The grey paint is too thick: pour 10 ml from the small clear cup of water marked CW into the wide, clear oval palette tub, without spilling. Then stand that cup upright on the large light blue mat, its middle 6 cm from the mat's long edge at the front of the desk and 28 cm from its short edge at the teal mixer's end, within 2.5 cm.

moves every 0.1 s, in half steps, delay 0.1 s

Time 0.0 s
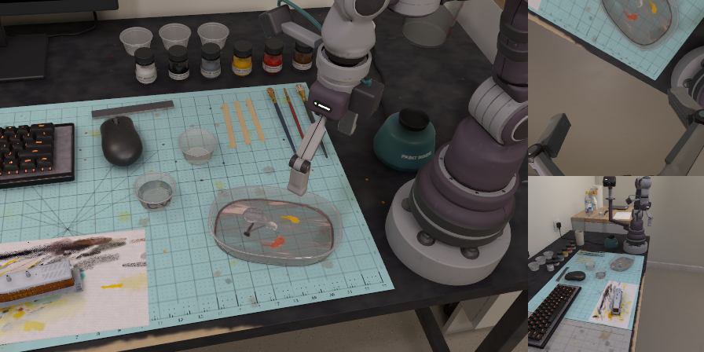C547 R523598347500600500554500584092e566554367

hold
R492506507501496503500
R480514519504492506500
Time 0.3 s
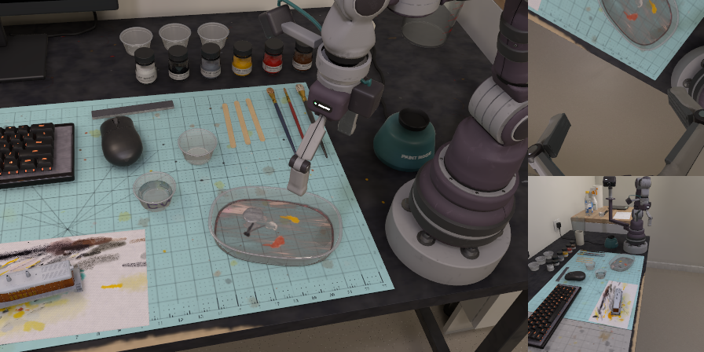C547 R523598347500600500553500585092e566554367

R460530539507486512500
R441544556510480516500
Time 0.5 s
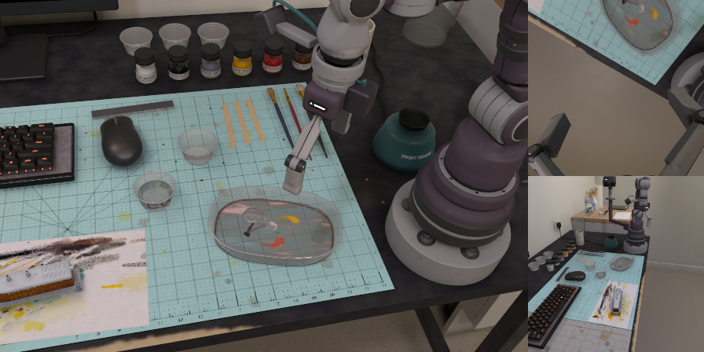C547 R521600349498600501551500586092e566554367

R427556567512476521500
R420562573511474523500
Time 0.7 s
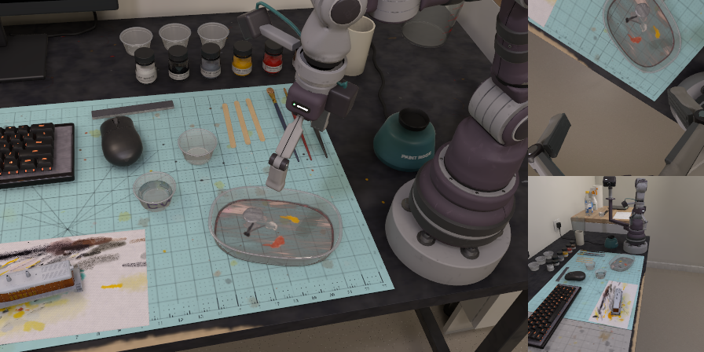C547 R516604354493600503546500589092e565554367

R419566575511472525500
R417566574511472525500
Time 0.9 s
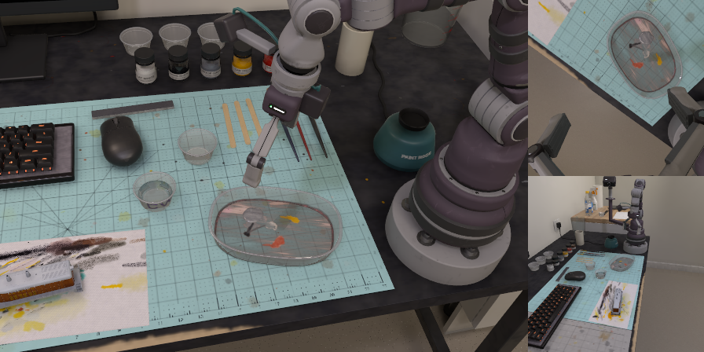C547 R509609360486599506539500592092e562555367

R418570572508474526500
R419572570508474526500
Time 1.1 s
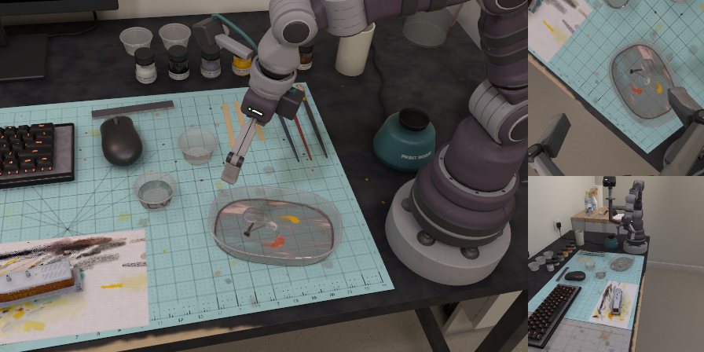C547 R502615366479598507531500595092e559556368

R420576567506476525500
R420578562505478522500
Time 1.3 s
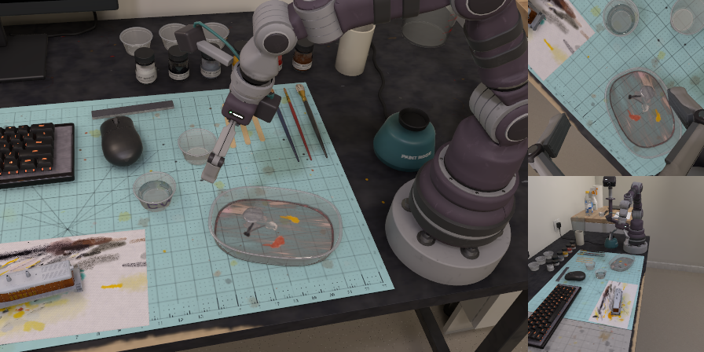C547 R495621372472596507524500597092e554559369

R423584557504480520500
R424588549503482517500
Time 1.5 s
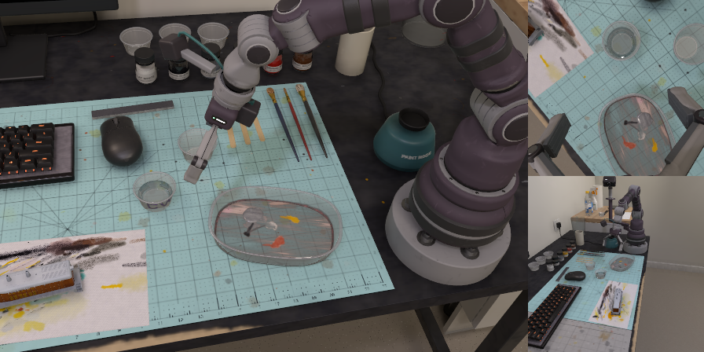C547 R488628377466594506518500598092e549562370

R437584537502486514500
R451572524
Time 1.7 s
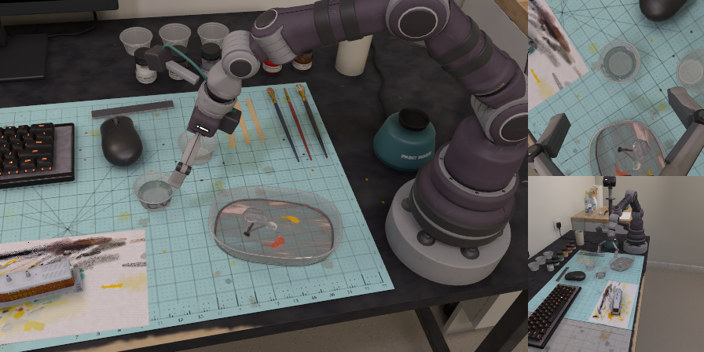C547 R482635381461592505512500599092e543568372

R470550512
R484526506
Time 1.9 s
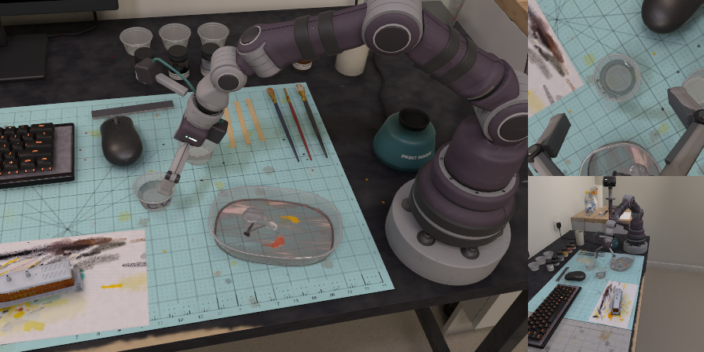C547 R478641383459591504510500599092e539574374

hold
R498502499499500502500
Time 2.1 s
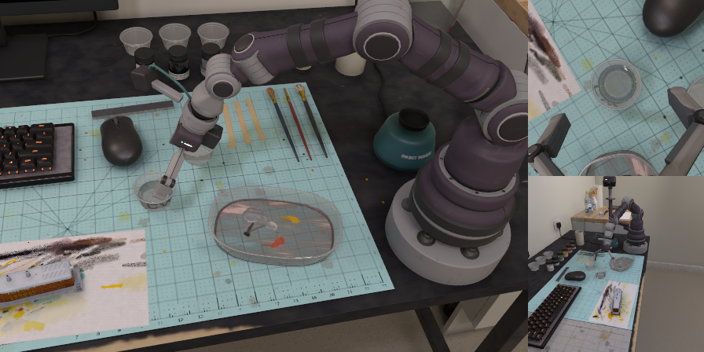C547 R477643384459591504510500599092e537577375

hold
R500500500
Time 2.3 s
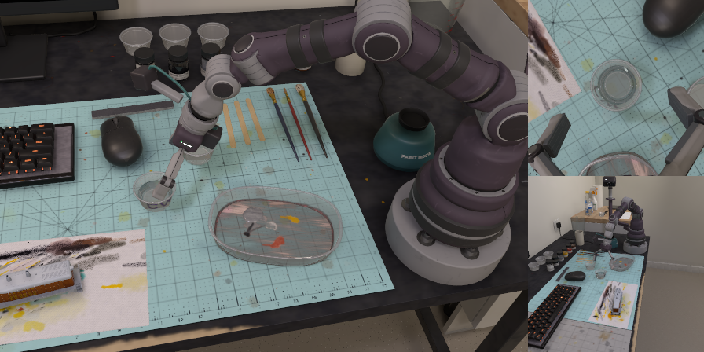C547 R477643384458591504510500599092e537577375

hold
R496508500
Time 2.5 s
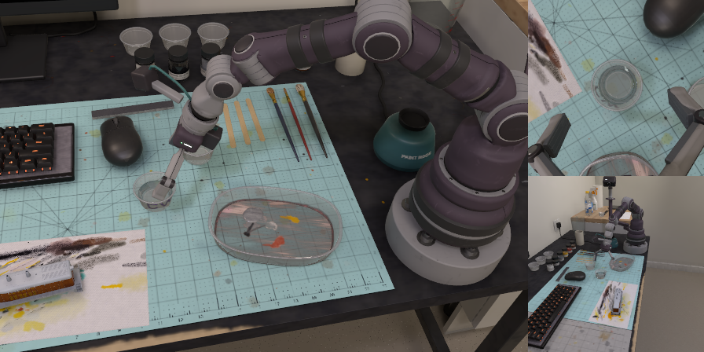C547 R477643384458591504510500599092e537577375

R488522501502500501490
R481540502
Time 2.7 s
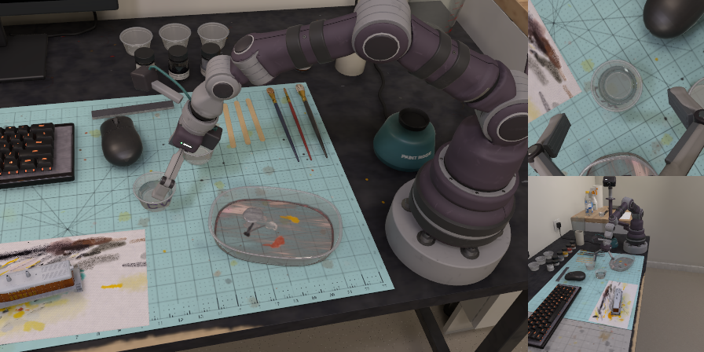C547 R476644384458591504510500600092e537577375

R474554503
R474558503
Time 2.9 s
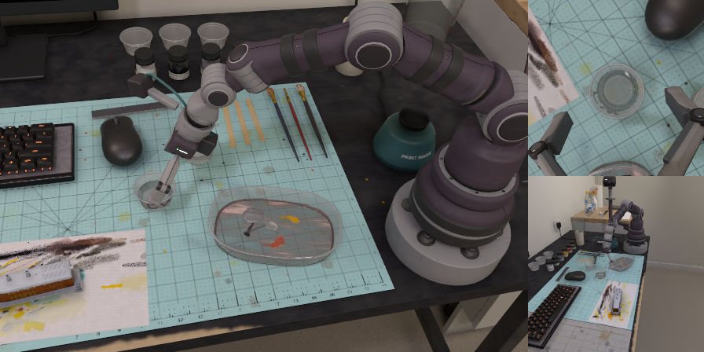C547 R475648384458591504510500600085e536580375

R477550502
R484534501
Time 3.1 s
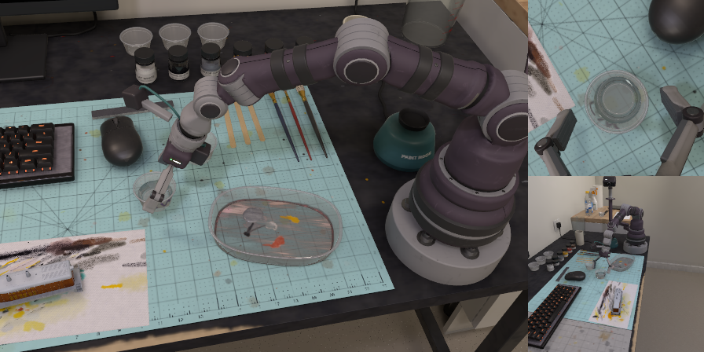C547 R472653384458591505510500600082e534585376

hold
R497506501
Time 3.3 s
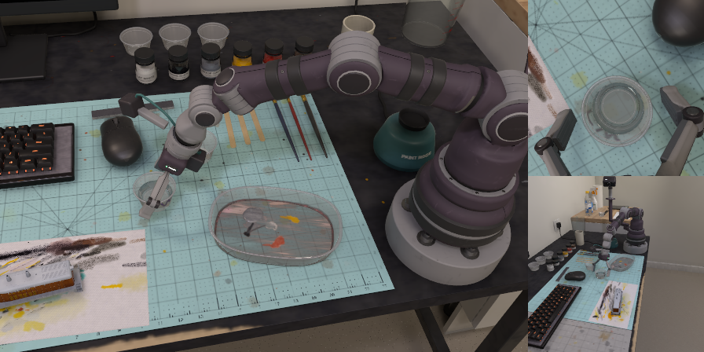C547 R471656384458591505510500600082e533589376

R499500502500500500472
hold
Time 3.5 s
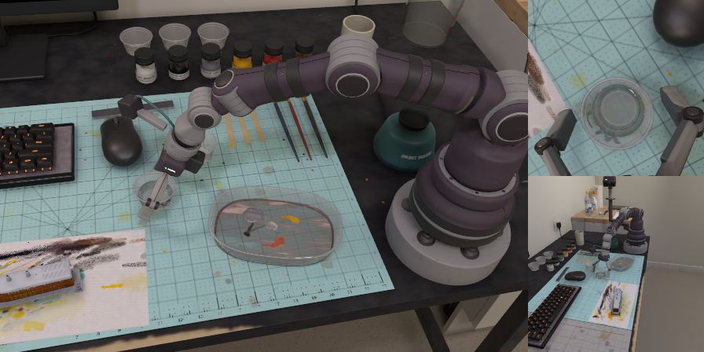C547 R471656384458591505510500599082e532590376

R500500500
hold
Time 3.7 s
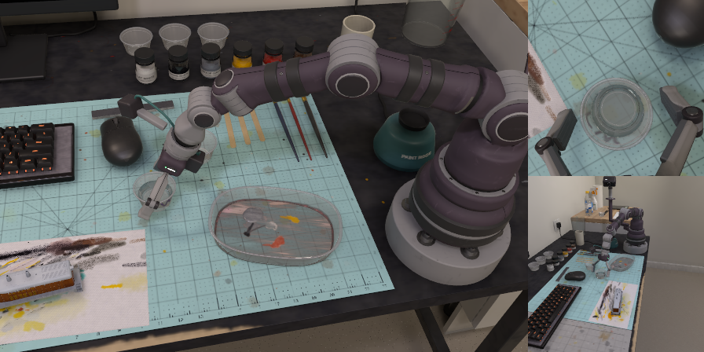C547 R471656384458591505510500600080e532590376

hold
hold
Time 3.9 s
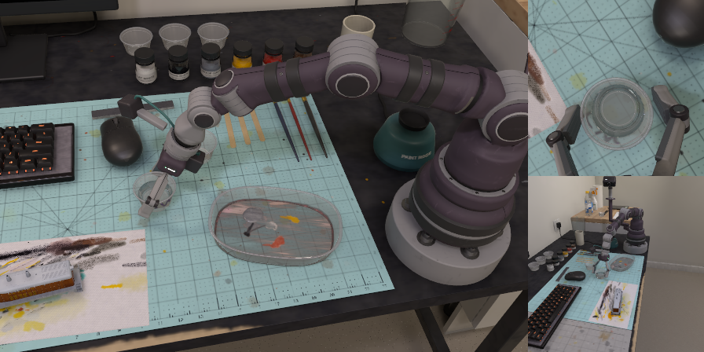C547 R471656384458591505510500600065e532590376

hold
hold
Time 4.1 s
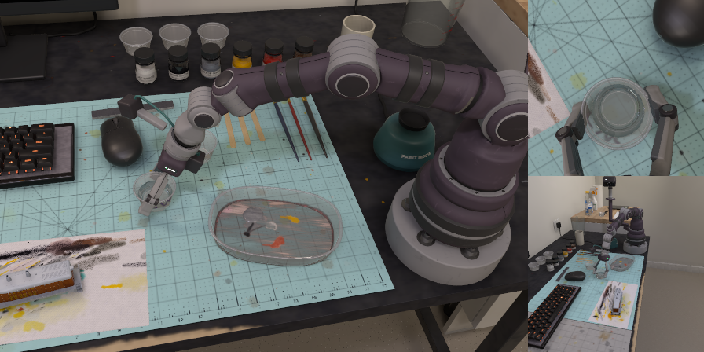C547 R471656384458591505510500600057e532590376

hold
R500500500500500500497
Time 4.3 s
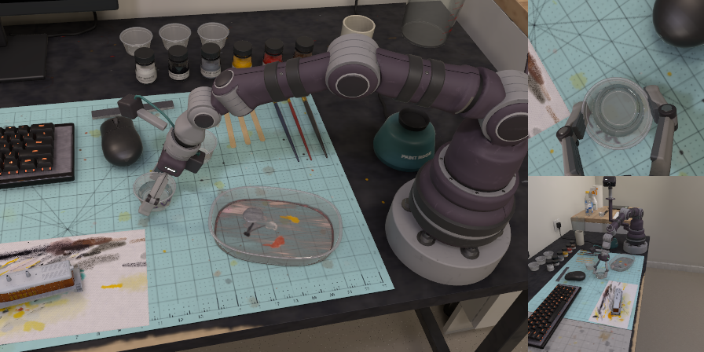C547 R471656384458591505510500600056e532590376

hold
hold
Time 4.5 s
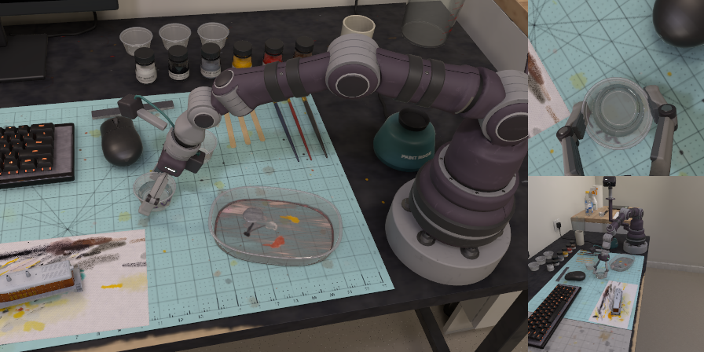C547 R471656384458591505510500600056e532590376

hold
hold
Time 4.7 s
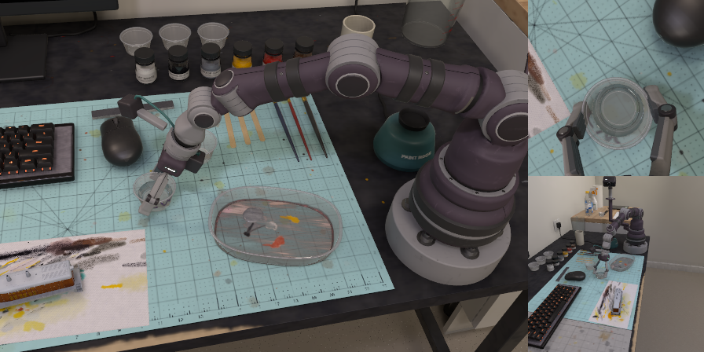C547 R471656384458591505510500600056e532590376

R500488500
R502474501
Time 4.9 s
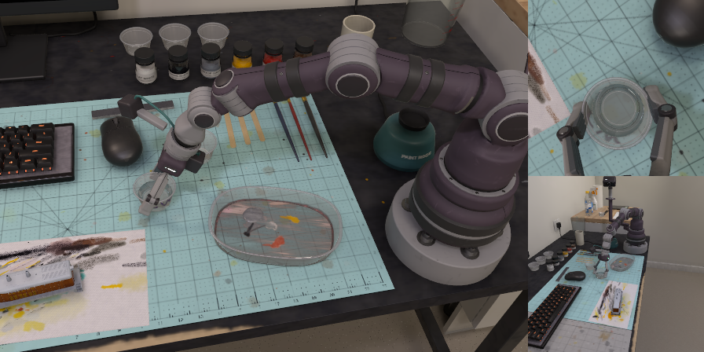C547 R471656384458591505510500600056e532590376

R505454498
R510444498499498502500
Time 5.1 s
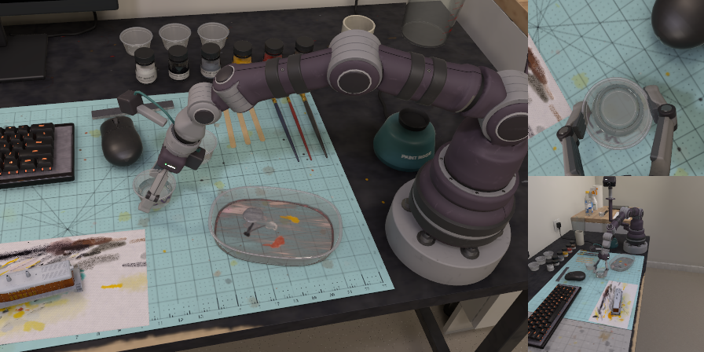C547 R471653384458591505510500600056e533589376

R513446495
R515456496
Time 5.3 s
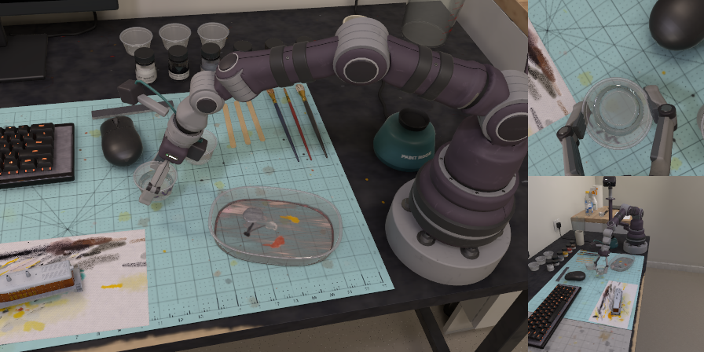C547 R472648384457590504510500600056e534585376

R512474497
hold
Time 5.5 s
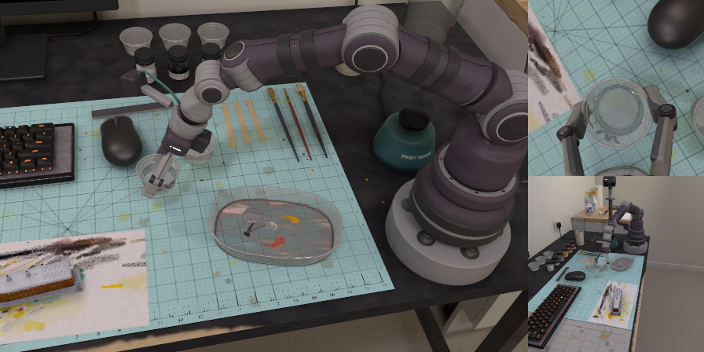C547 R473645384457590504509500600056e535581376

hold
hold
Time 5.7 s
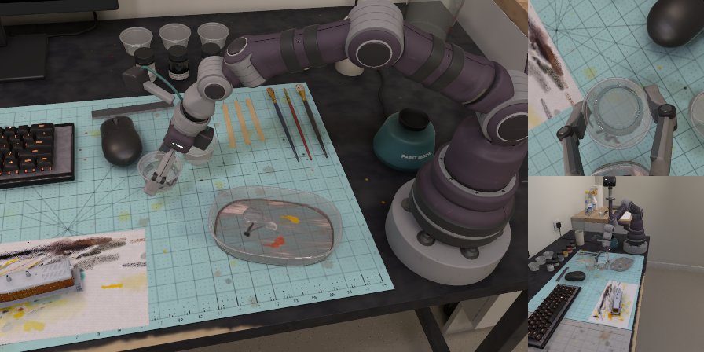C547 R474644384457590504509500600056e536579375

hold
hold
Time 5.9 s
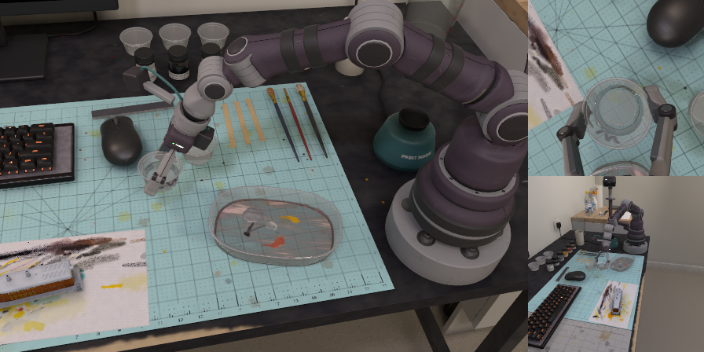C547 R474644384457590504509500600056e536579375

hold
R516498494
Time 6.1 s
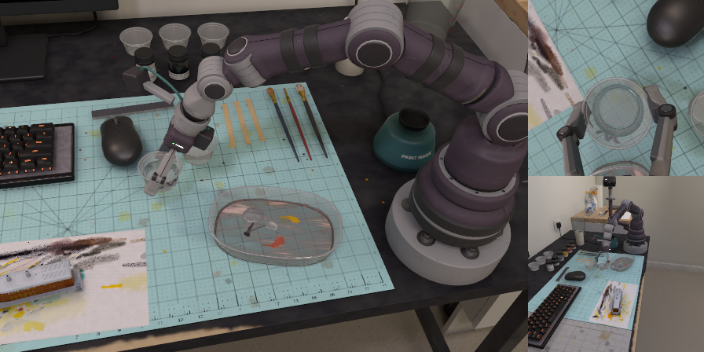C547 R474644384457590504509500600056e536579375

R536496490499498497500
R563496483500494496500
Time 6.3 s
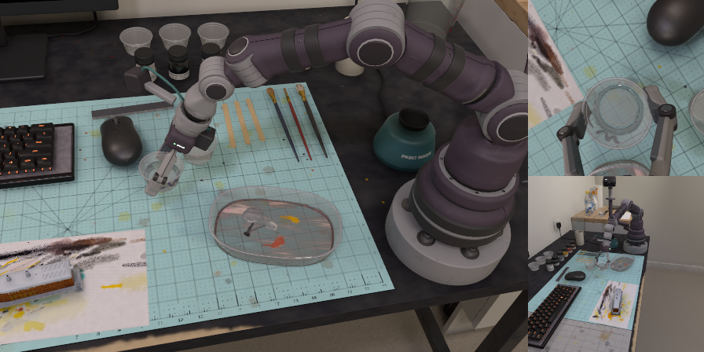C547 R475644383457590504509500600056e536579375

R584496480499492493500
R603498473500492491500
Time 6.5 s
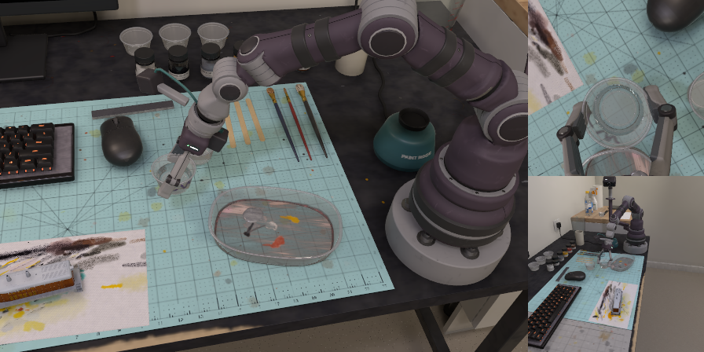C547 R480643382458591503507500600056e538575374

R615500470500492487500
R623504469499492479500
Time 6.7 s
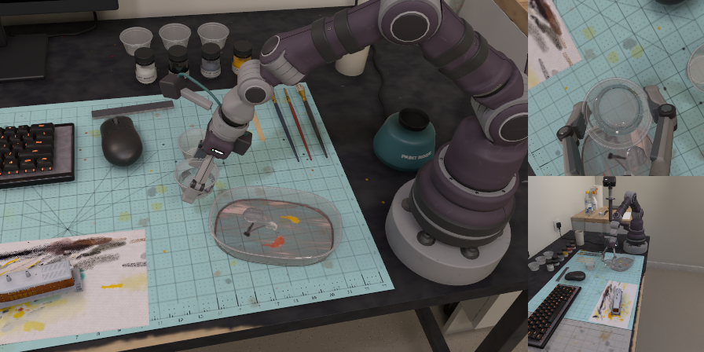C547 R489643380460592502505500600056e542569373

R623506469499492473500
R617508471498492471500
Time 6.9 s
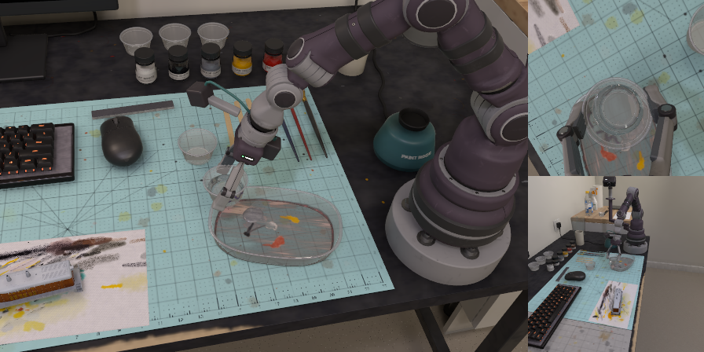C547 R500643377465594501503500600056e547565372

R608510471499492469500
R590510478500492471500
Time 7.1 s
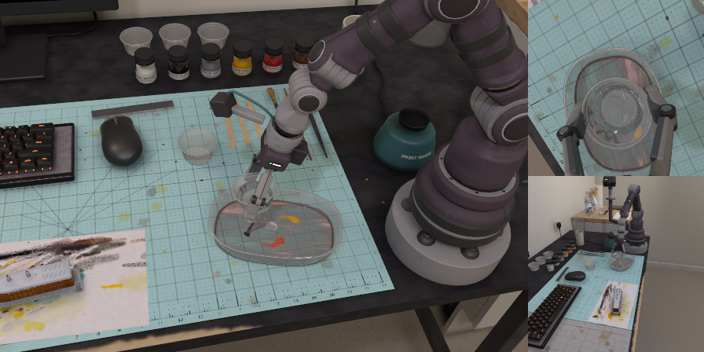C547 R510644375473596500500500600056e550561371

R568510483500494476500
R540506490
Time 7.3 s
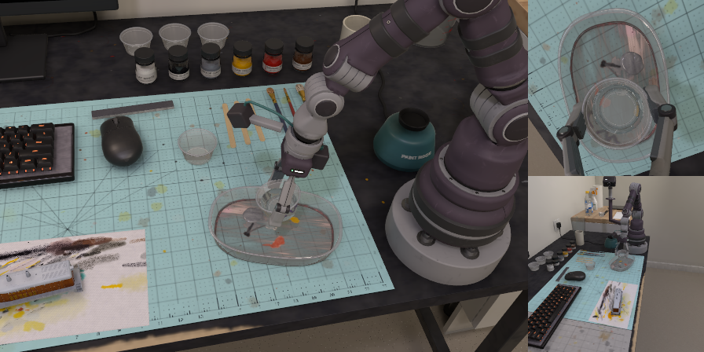C547 R517645373481598499498500600056e553560370

hold
hold
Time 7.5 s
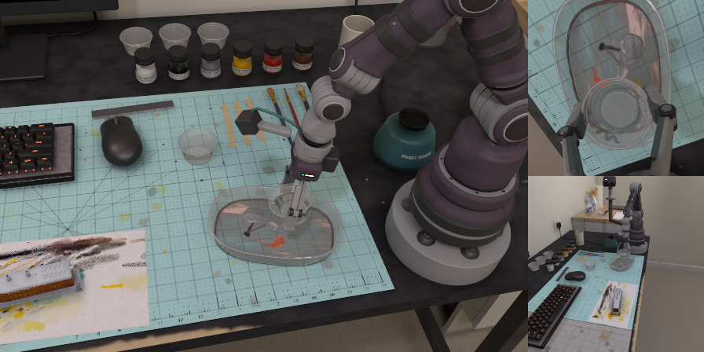C547 R520645372485599499497500600056e554559370

R502500501
hold
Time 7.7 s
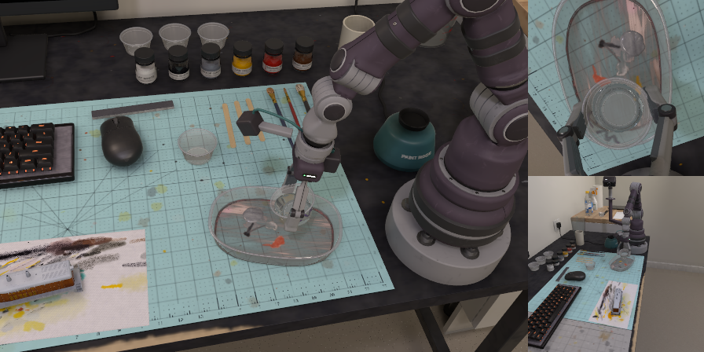C547 R521646372486599499497500600056e554559370

hold
hold
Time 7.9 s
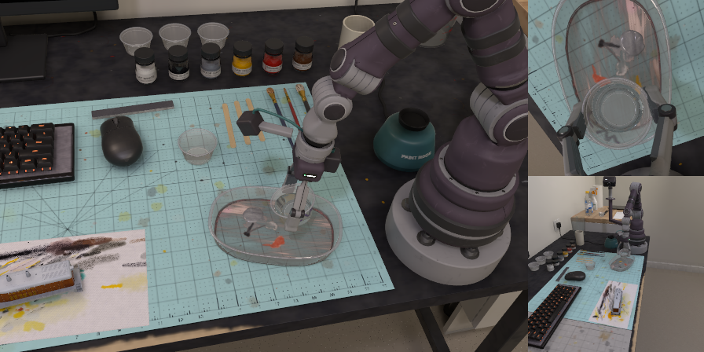C547 R521646372486599499497500600056e554559370

hold
hold
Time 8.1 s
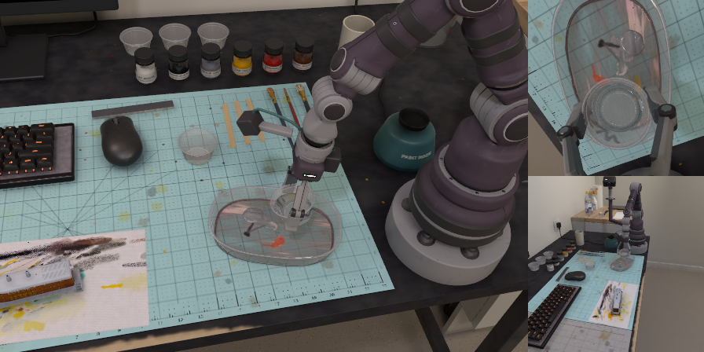C547 R521646372486599499497500600056e554559370

hold
hold
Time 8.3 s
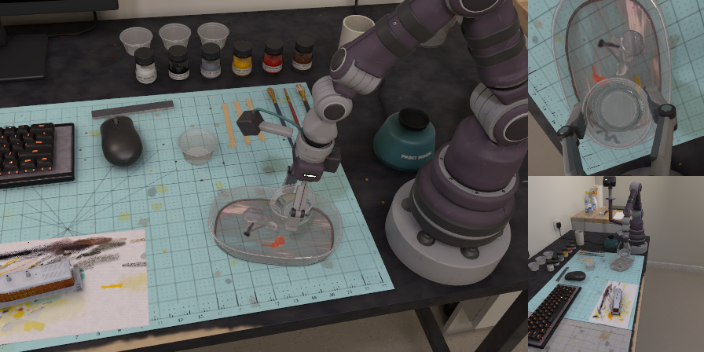C547 R521646372486599499497500600056e554559370

hold
hold
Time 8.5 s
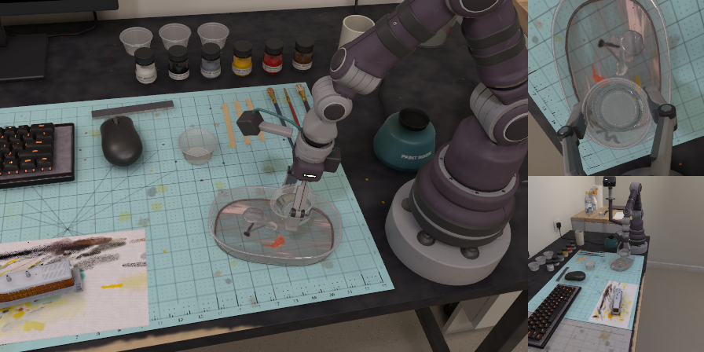C547 R521646372486599499497500600056e554559370

hold
hold
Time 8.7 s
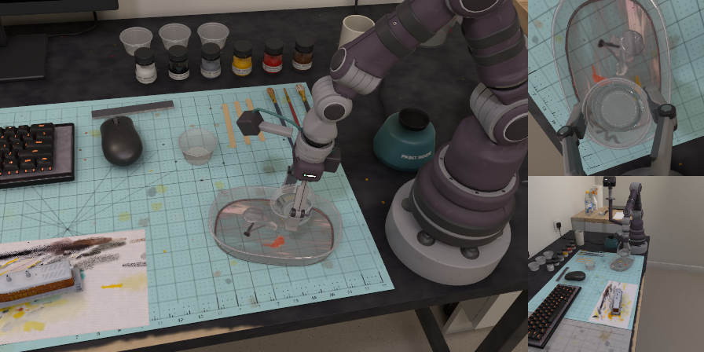C547 R521646372486599499497500600056e554559370

R500500500502500492500
R500502500500500485500
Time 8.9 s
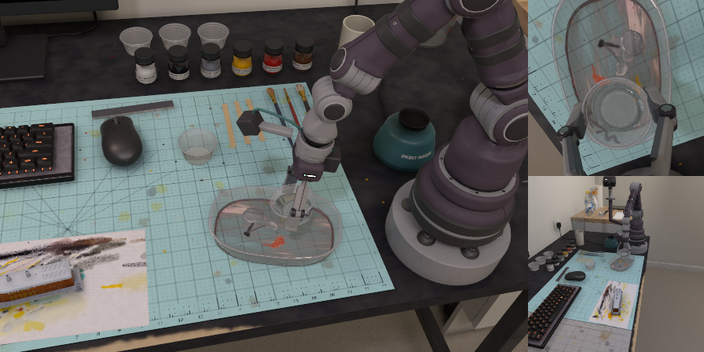C547 R521646372486599499497500600056e554559370

R500502500500500476500
R500502500500500471500
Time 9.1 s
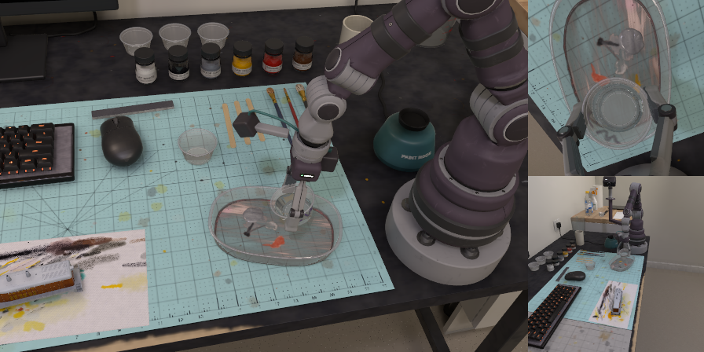C547 R521646372491600500497500600056e553559370

R500502500501500470500
R498502499501500470500
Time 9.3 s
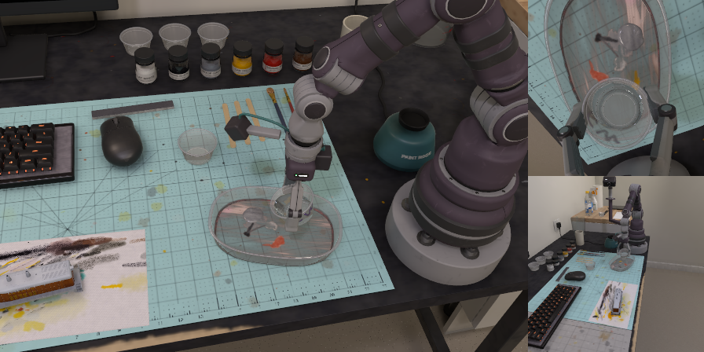C547 R521646372500600500497500600056e551561370

R498504499500500471500
R497504501501500474500
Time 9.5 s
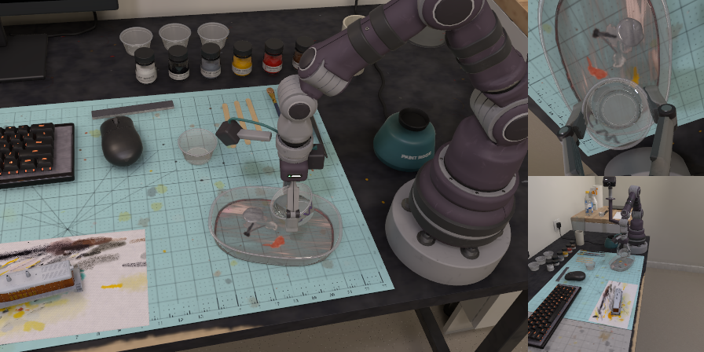C547 R521646372509600500497500600056e549563370

R499504502501500478500
R499502502500500482500
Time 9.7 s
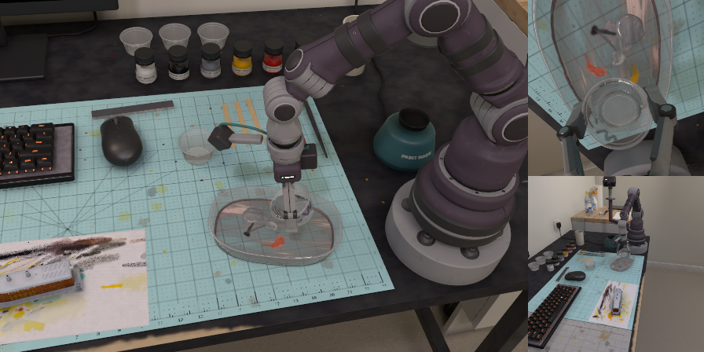C547 R520646372516599500497500600056e546565370

R498502499500500485500
R498500499501500489500
